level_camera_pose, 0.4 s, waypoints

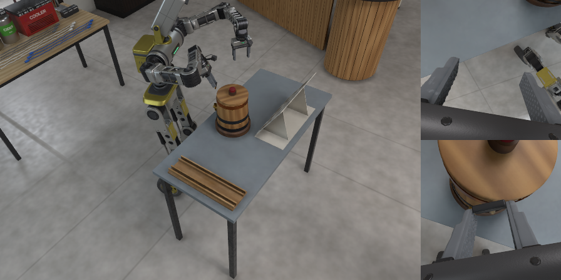R -48 1212 1581, 46 84 -28, -10 -27 -96, 37. L 116 1158 1756, 0 100 0, -96 0 -29, 75. Base. Camera 1499, -4 73 69, 100 6 0
R488803645546584472490473404037 L529790689500600500404500471075 B500500500

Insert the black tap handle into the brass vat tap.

R485828654547579461445491417000 L529789689500600500404500471075
